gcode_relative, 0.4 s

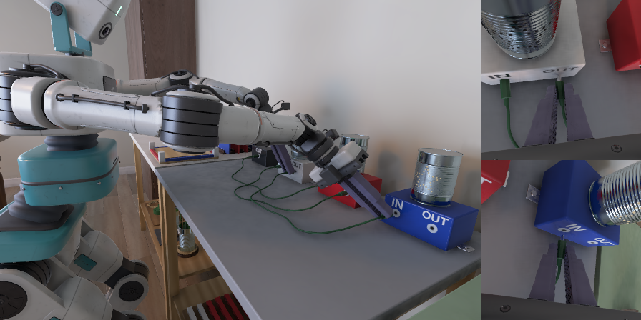R 727 -388 44, 60 -45 -66, 14 -75 64, 11. L 673 -44 46, 45 -8 -89, 17 -97 18, 12. Base. Camera 261 -803 295, 29 92 -25, 95 -30 2

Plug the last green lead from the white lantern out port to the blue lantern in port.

T1 G91 G1 X9.5 Y1.7 Z0.8 A0.0 B0.0 C0.0 S0.0
T2 G91 G1 X19.5 Y3.3 Z0.2 A0.0 B0.0 C0.0 S0.0
